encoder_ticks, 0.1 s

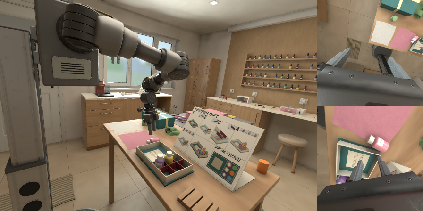R joints 80 10 -116 101 -71 -23 62, 456 -120 117, 15 -11 -98, 86 51 7, 42. L joints -19 138 24 112 -68 40 139, 428 428 528, 0 0 -100, 0 -100 0, 110. Torso joints 912. Base. Camera -28 -772 466, 60 76 -22, 79 -60 8
2963,2160,726,3199,1240,1786,2752,42,1837,3619,2323,3324,1280,2503,3628,110,912,0,0,2048

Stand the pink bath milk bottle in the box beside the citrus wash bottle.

2954,2108,687,3212,1215,1714,2741,42,1838,3619,2323,3324,1280,2503,3628,110,912,0,0,2048
